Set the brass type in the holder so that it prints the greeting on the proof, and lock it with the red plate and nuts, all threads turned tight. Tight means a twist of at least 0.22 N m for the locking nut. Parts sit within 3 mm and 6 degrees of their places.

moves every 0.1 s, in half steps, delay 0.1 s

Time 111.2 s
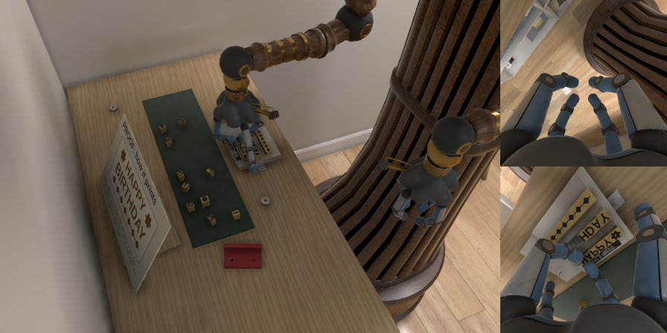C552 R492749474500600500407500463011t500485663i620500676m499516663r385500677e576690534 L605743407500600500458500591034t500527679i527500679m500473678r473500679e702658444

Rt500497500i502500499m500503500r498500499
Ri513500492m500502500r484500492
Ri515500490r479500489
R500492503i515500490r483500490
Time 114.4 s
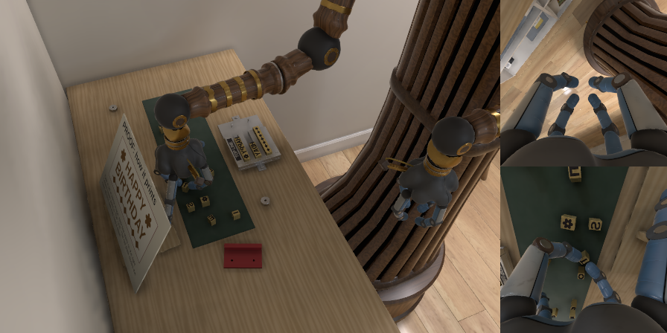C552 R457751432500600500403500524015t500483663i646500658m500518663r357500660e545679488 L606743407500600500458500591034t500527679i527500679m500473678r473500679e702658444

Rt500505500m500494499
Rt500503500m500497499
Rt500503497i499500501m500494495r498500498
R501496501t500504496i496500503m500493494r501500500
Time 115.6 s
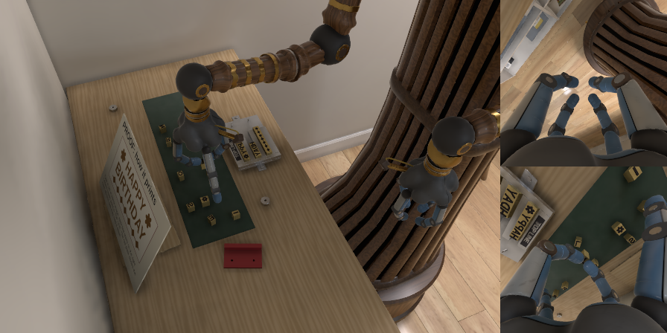C552 R471739445499600499410499457006t500487663i631500669m500513664r366500667e555685502 L606743407500600500458500591034t500527679i527500679m500473678r473500679e702658444

R573502569501398499500
R573502569501400499500t500510492i496500502m500485488r497500498
R573502569501400499500i495500503m500484488
R574502567501400499500t500511491i494500503m500483487r497500498
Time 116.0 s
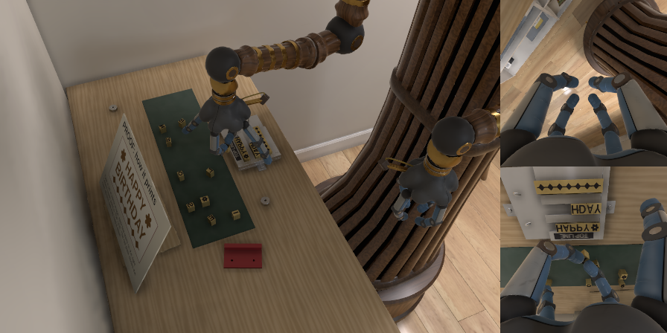C552 R487739460499600499466499406006t500487663i627500671m500513664r371500671e567689519 L605743407500600500458500591034t500527679i527500679m500473678r473500679e702658444

R568506565503406500500i494500503m500483486r498500499e550500578
R555522553503424500500
R540534536501446499500t500512490i496500502m500481485r501500500
R519532520501474499500
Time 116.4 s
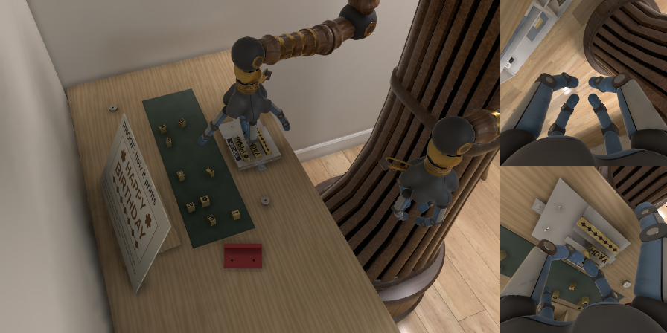C552 R501743473499600500534500406006t500487663i620500675m500513664r369500670e580689538 L606743407500600500458500591034t500527679i527500679m500473678r473500679e702658444

R504524504i496500502r503500502
Rr506500504
R500502500
Rr503500501
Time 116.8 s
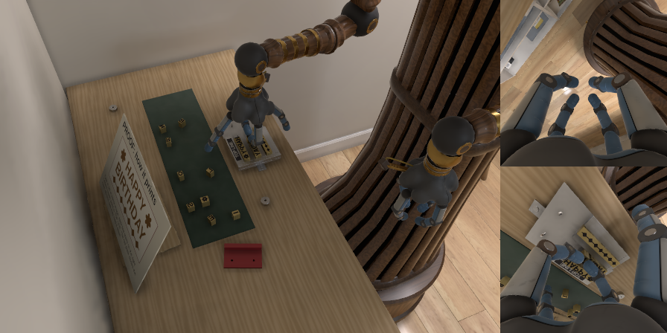C552 R501746473499600500536500407006t500487663i617500677m500513664r374500673e581689539 L605743407500600500458500591034t500527679i527500679m500473678r473500679e702658444

hold
R503500500r501500500
R503504497r505500502
R504506496
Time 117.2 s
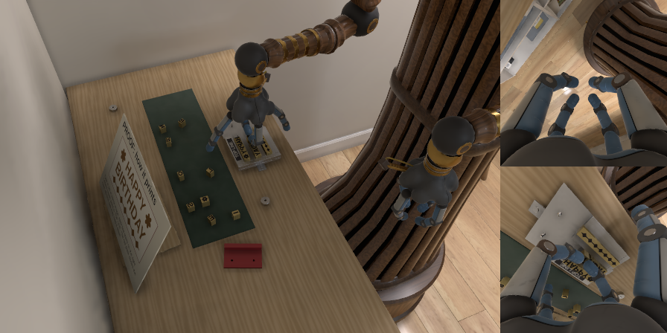C552 R501747473499600500536500407006t500487663i616500677m500513664r376500673e581689539 L606743407500600500458500591034t500527679i527500679m500473678r473500679e702658444

R503504497r505500503
Rr505500502
R501498501499500499500
hold
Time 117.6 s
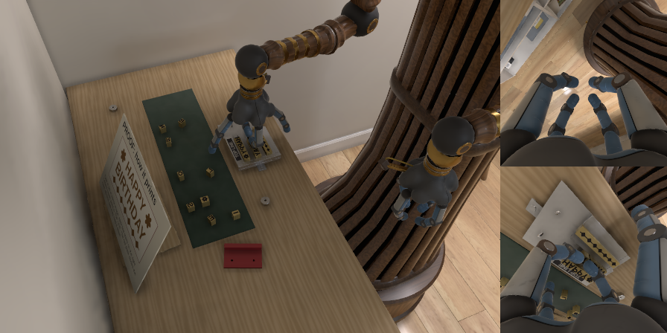C552 R502747473500600500536500407006t500487663i616500677m500513664r384500677e581689539 L606743407500600500458500591034t500527679i527500679m500473678r473500679e702658444

hold
R503504500
R503508497
R503506497
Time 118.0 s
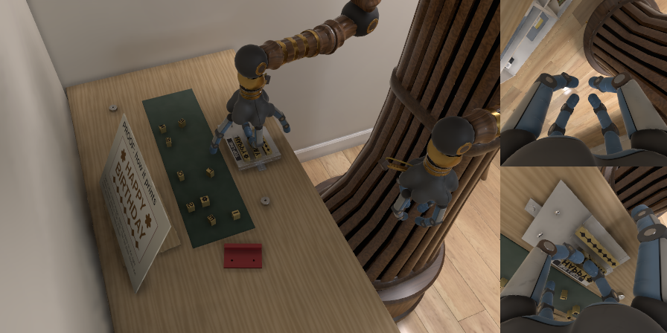C552 R502748473500600500536500407006t500487663i616500677m500513664r385500677e581689539 L605743407500600500458500591034t500527679i527500679m500473678r473500679e702658444

R504502496
hold
hold
hold
Rt500507495m500490493
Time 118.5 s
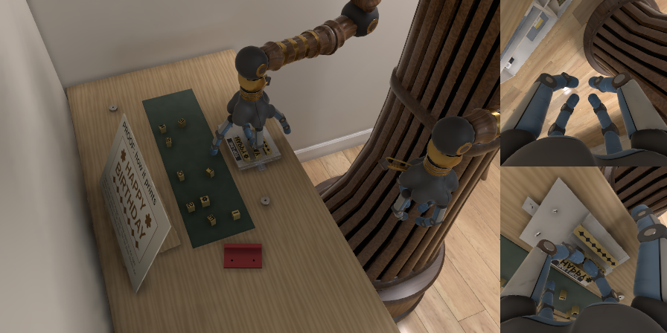C552 R502748472500600500536500407006t500487664i616500677m500513664r385500677e581689539 L606743407500600500458500591034t500527679i527500679m500473678r473500679e702658444

Rt500501500m500499500
Rt500499500m500501500
Rt500498500m500502500
Rt500497499m500503500
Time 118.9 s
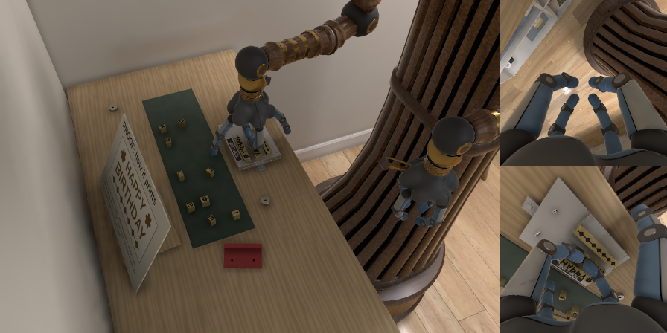C552 R502749472500600500536500407007t500486664i616500677m499513663r385500677e581689539 L606743407500600500458500591034t500527679i527500679m500473678r473500679e702658444

Rt500497500m500505501
Rt500497500i512500494m500507501r487500494
Rt500498500i519500489m501507501r483500491
Rt500499499i523500486r483500490
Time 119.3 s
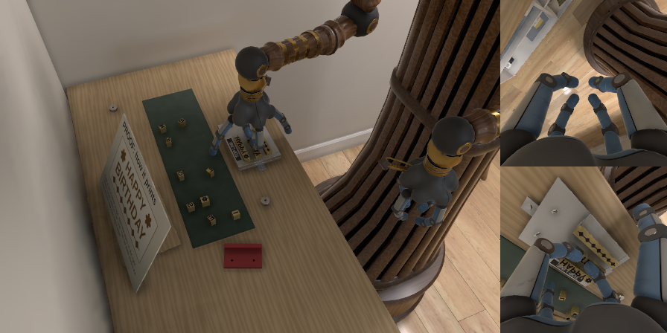C552 R502749472500600500536500407016t500482664i626500672m500518663r375500672e581689539 L606743407500600500458500591034t500527679i527500679m500473678r473500679e702658444

Ri516500489m501504501r484500489
R500494500i511500491r486500490
R500480500m500502501r489500492
R486468501i505500496m500499500r494500495
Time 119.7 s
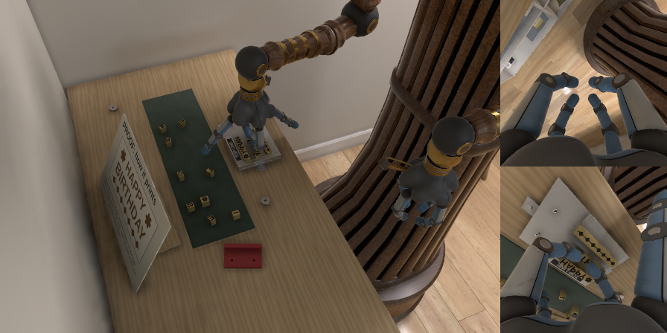C552 R502748472500600500536500407019t500482663i640500662m500521663r358500661e581689539 L606743407500600500458500591034t500527679i527500679m500473678r473500679e702658444

R460462502500502500500i503500497m500497500
R428470502500506500500i503500497
R397484501500508500500i505500496
R380494504501510501500i505500496
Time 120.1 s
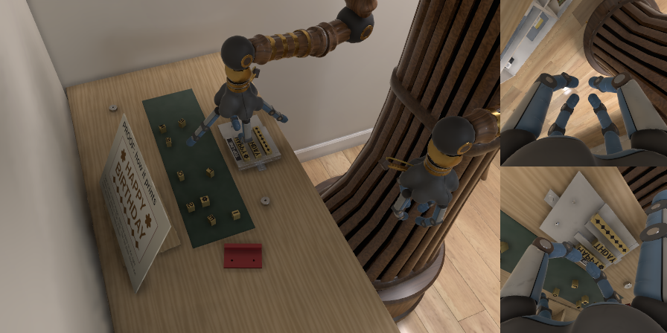C552 R487741472500600499533499406017t500482663i640500663m500519663r355500659e573690528 L606743407500600500458500591034t500527679i527500679m500473678r473500679e702658444

R376498503501510501500
R376500503501510501500i504500496
R377498504500510503500
R381498506500510503500
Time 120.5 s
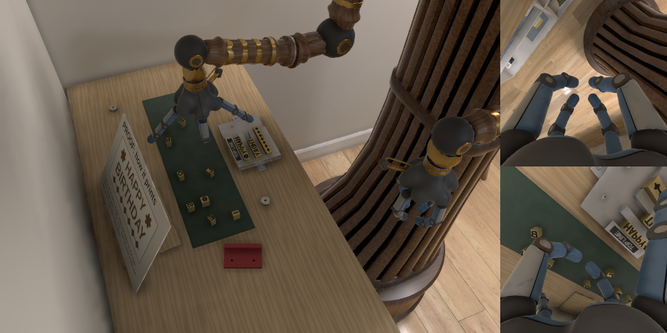C552 R463741473501600499527499404017t500482663i645500659m500518663r355500659e560688513 L605743407500600500458500591034t500527679i527500679m500473678r473500679e702658444

R387500505502508504500
R408506503502506504500
R443514503502504504500
R476514503
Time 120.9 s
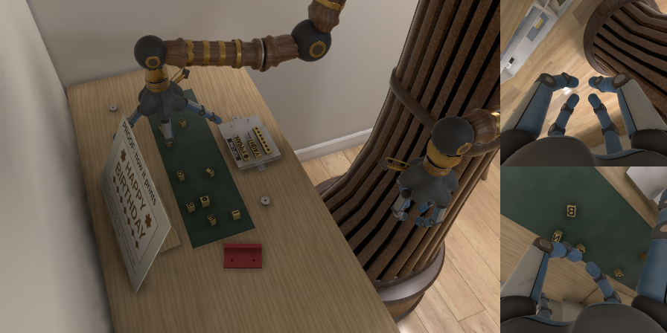C552 R440743473501600500521499402017t500482663i646500657m500518663r355500659e540680500 L605743407500600500458500591034t500527679i527500679m500473678r473500679e702658444

R494506500
R501500501500502503500
hold
hold
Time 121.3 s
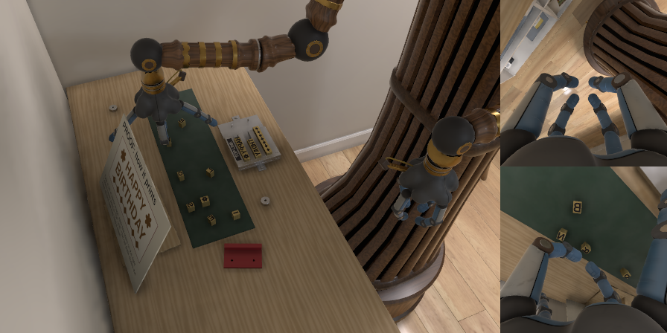C552 R439744473500600500520500402017t500482663i646500657m500518663r355500659e539680499 L606743407500600500458500591034t500527679i527500679m500473678r473500679e702657444

R507516501
R513532504500502500500
R513532504
R507524501499502501500
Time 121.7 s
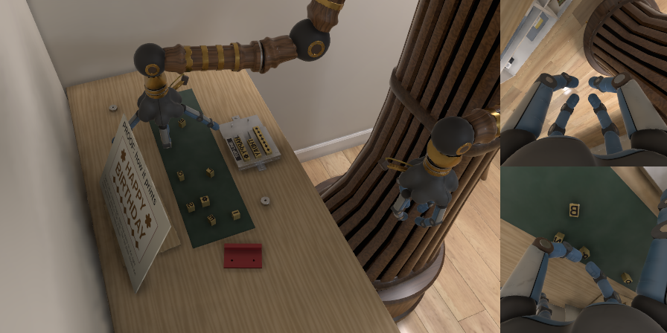C552 R441749474500600500519500402017t500482663i646500657m500518663r355500659e541681501 L605743407500600500458500591034t500527679i527500679m500473678r473500679e702658444

R504512501
hold
R501498501
hold
Rt500503500m500497500
Rt500505500m500494500
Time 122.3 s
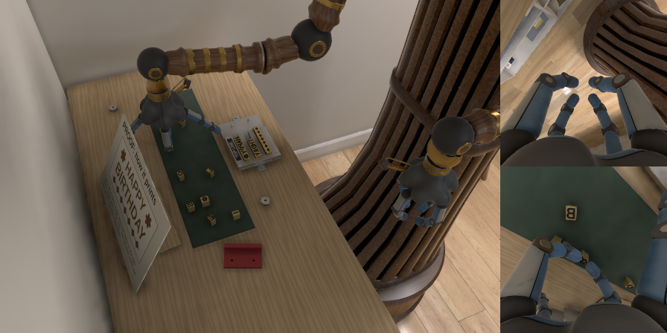C552 R441751474500600500519500402017t500482663i646500657m500518663r355500659e542682501 L605743407500600500458500591034t500527679i527500679m500473678r473500679e702658444

Rt500505500
Rm500497499
Rt500504496i498500502m500494494r500500499
R500502500i494500505m500493494r502500502
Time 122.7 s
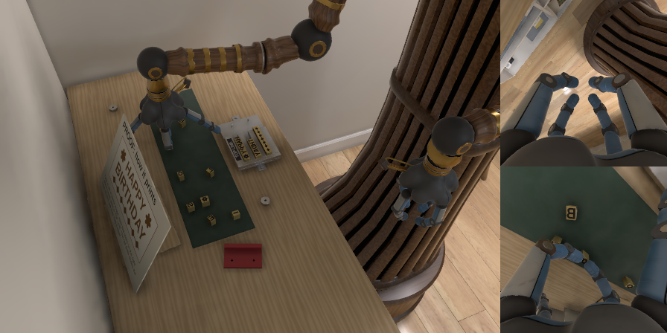C552 R441751474499600500519500402011t500485664i646500657m500516665r355500659e542682501 L605743407500600500458500591034t500527679i527500679m500473678r473500679e702658444

R500498500t500506495i493500506m500490493r504500503
R501478501t500507496i492500506r503500502e500498492
R509456502500504500500i492500506m500489493r502500502
R537444501500524500500t500508495i492500506m500488492r501500500
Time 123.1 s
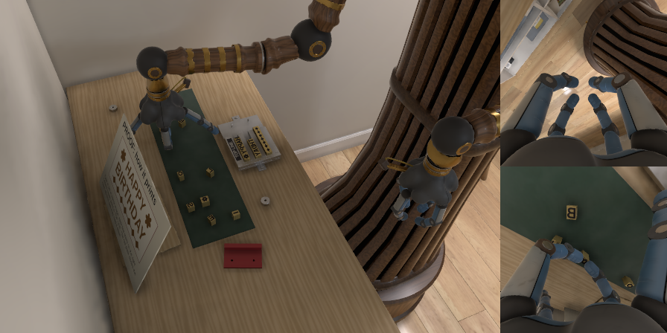C552 R441749474500600500519500402011t500485663i639500663m500516664r363500665e542682501 L605743407500600500458500591034t500527679i527500679m500473678r473500679e702658444

R570448504500546500500t500508494i493500505m500487491
R594466504500560500500t500509493i493500504m500486490r499500499
R605488506500568497500
R605500506500570497500t500510493i495500503m500485489r497500498
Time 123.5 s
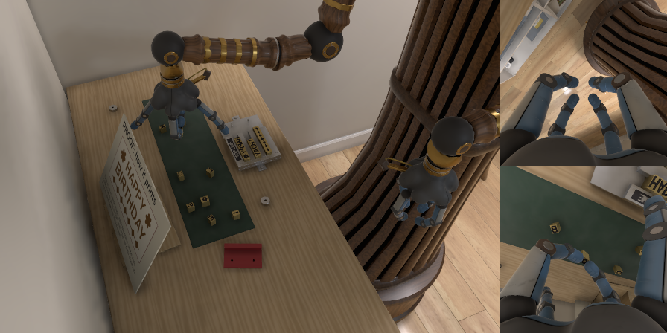C552 R454739474498600500488500401010t500485664i630500669m500516664r368500669e553686506 L605743407500600500458500591034t500527679i527500679m500473678r473500679e702658444

R601502505500568497500t500510492i496500502m500484488r498500498
R601502505498566496500t500511492i496500503m500483488r498500499
R601502505497566497500t500511491i496500502m500482487
R602500507497566497500i496500502m500482486r505500503
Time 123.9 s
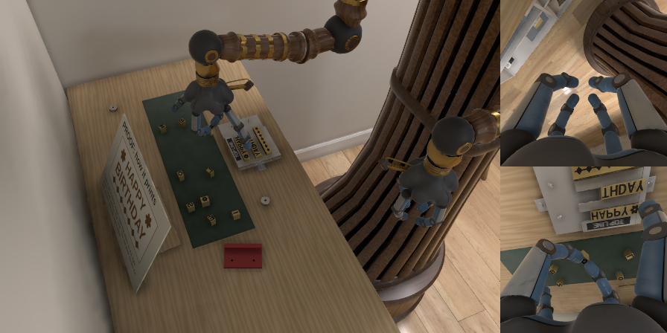C552 R476739475499600500440499420010t500485664i625500672m500516664r367500668e567690522 L605743407500600500458500591034t500527679i527500679m500473678r473500679e702658444

R598506505498564496500t500512490i496500502m500481485r504500503e555500564
R585522502500554497500t500513490i496500502m500480485r504500503e549498550
R564534501500540497500i496500502m500480484r504500502e540496539
R534532501499520499500t500513489r501500500
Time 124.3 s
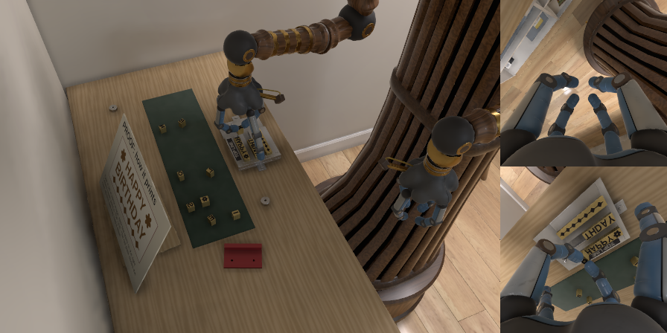C552 R498742476499600500409499459010t500486664i619500675m500516664r370500671e581689539 L606743407500600500458500591034t500527679i527500679m500473678r473500679e702658444

R510524501499506499500
R501512501i498500501r504500502
Rr507500504
hold
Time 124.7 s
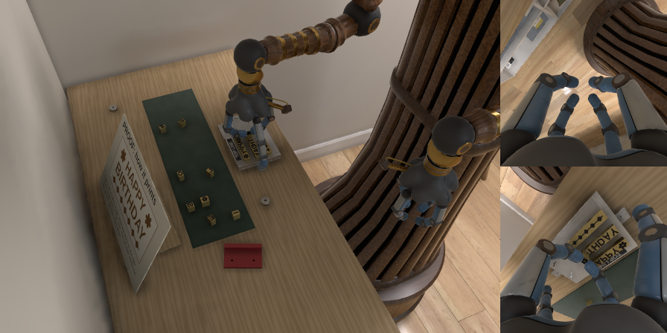C552 R500746476499600500407499464010t500486664i617500676m500516664r372500671e582689540 L606743407500600500458500591034t500527679i527500679m500473678r473500679e702658444

Rr505500502
R501500499
R503504497r503500501
R504506496r504500502
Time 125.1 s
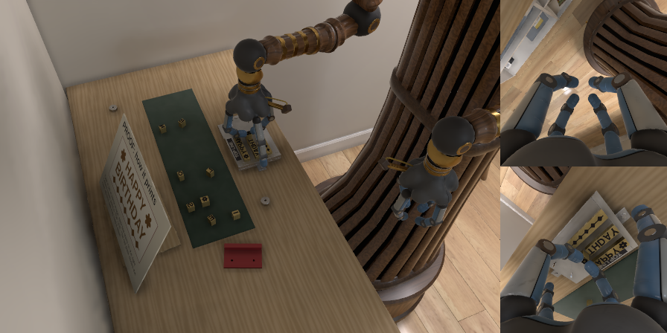C552 R500746476499600500407499464010t500486664i616500677m500516664r381500675e582689540 L606743407500600500458500591034t500527679i527500679m500473678r473500679e702658444

hold
R503502500
hold
hold
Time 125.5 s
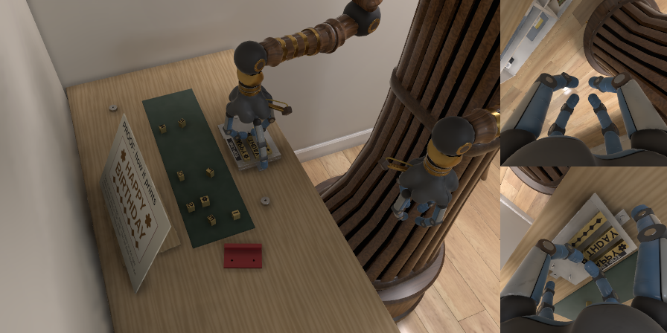C552 R501747476499600500407499464010t500486664i616500677m500516664r384500677e582689540 L606743407500600500458500591034t500527679i527500679m500473678r473500679e702658444

R503506500
R501512499
R503510497
R504504496
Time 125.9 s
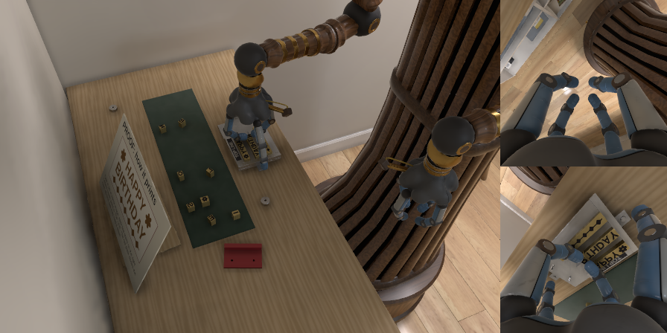C552 R501749475499600500407499464010t500486664i616500677m500516664r384500677e582689540 L606743407500600500458500591034t500527679i527500679m500473678r473500679e702658444

hold
R503502497
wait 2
Rt500507495m500489493
Rt500499500m500499500
Rm500501500
